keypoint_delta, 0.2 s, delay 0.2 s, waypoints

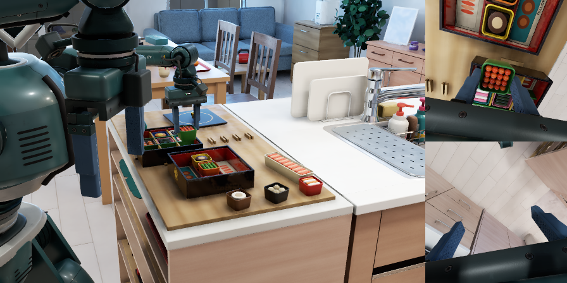R -115 231 514, 0 100 0, 25 0 97, 110. L -74 465 1299, 1 100 1, -93 1 -37, 48. Base. Camera 590, 0 37 93, 100 0 0

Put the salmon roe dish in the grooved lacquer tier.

R500499500 L448516521513500508487500496 B500500500
